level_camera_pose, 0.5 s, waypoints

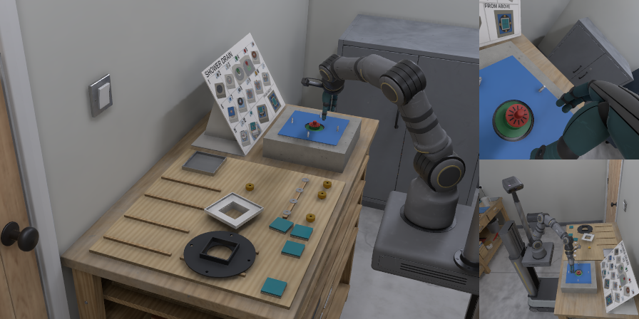R 293 813 1707, -6 100 0, 36 2 93, 65, tips 13 1 104, 18 78 105, 4 78 105. Base. Camera 947, 1 50 86, 100 -2 0
R573703677494600500536502593065t500500500i500500500m500500500 B500500500

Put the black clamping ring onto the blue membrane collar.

R549707634495600498496501600081t500490500i500510499m500511500
